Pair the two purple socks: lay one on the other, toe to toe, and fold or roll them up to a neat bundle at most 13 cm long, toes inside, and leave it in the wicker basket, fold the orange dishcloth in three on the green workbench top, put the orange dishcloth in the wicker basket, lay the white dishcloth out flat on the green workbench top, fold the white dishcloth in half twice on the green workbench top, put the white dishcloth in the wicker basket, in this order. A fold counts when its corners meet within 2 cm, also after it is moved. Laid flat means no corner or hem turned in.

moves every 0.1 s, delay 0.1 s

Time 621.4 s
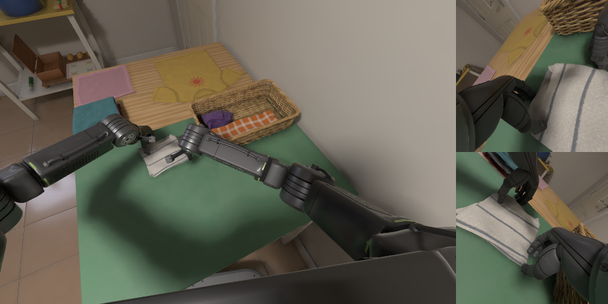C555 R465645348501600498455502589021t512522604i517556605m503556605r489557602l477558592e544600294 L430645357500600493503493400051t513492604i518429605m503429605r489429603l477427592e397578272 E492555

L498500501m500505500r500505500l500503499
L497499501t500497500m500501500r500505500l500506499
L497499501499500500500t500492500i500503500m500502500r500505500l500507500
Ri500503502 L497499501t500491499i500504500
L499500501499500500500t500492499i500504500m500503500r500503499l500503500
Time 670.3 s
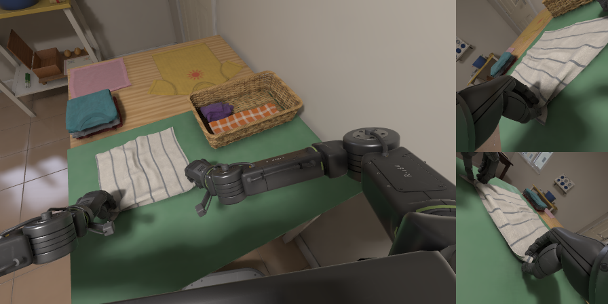C555 R476635316485598515430479568020t513522604i518554607m503555606r489556603l475557593e573582304 L419636294498600506520506402017t513474604i518445606m503443606r488445603l475442593e372559226 E492555

R504500496t499493500i500506499r501505499l502506499 L501500493t499514499i499492498m500496499r501494499l502495499
R503500496r500504500 L502500494t500511500i500499500m500499500
R503500496t500495501 L501500494
R503500496l500501500 L501500494t500502501i500499501r500501500l500501500
R504500497 L501500494t500492500i500501500m500501500r500504500l500503500
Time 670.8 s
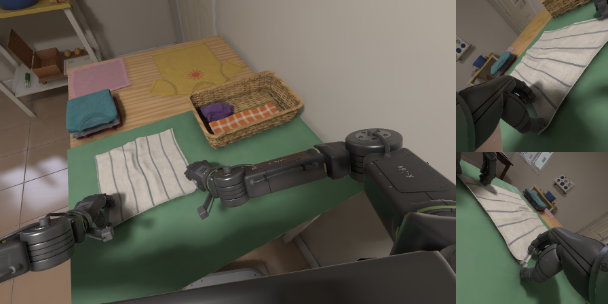C555 R477635315485598515430479568035t512516604i518564605m503564605r489564602l477565592e574582304 L419636291498600505520506402040t513489604i518435605m503437605r489436602l477435592e372558224 E492555

R504501497t500495500 L501500495t501488500i500503500m500502500
R503501497 L501500496
R503501497 L501500497t500492499i500504499m500502499r500502500l500502500
Li500502500m500503500r500503500l500504500
Lt500499500r500503500
